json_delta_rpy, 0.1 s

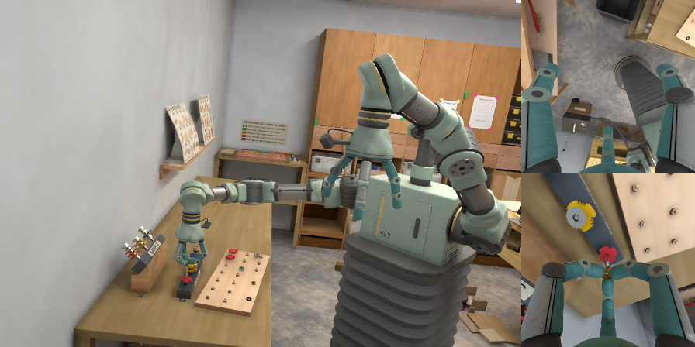R 522 -502 107, 0 0 -100, 26 97 0, 10, tips 0 -15 131, 10 6 130, -10 6 131. L 562 113 504, 0 0 -100, 0 -100 0, 142, tips 0 82 147, 71 -41 147, -71 -41 147. Base. Camera 1254 513 711, -69 -69 -22, -72 69 10

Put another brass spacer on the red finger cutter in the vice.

{"right": {"position": {"x": 0.0, "y": 0.2, "z": -2.5}, "grip": 0.00}}
